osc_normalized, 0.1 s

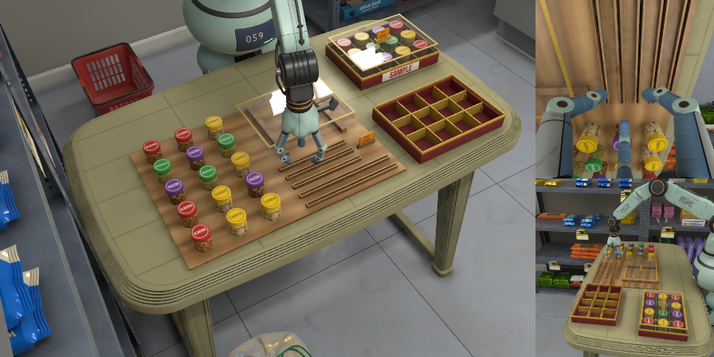R 569 -146 88, 1 0 -100, 85 -52 0, 57, tips 0 -36 146, 32 18 147, -32 18 147. Base. Camera 1420 -624 1048, -62 28 -73, 47 88 -6

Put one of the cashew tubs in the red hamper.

[-0.006, -0.145, 0.001, 0.000, 0.000, 0.000, 0.20, 0.000, 0.000, 0.000, 0.000, 0.000, 0.000, 0.000, 0.000, 0.000, 0.000, 0.000, 0.000]
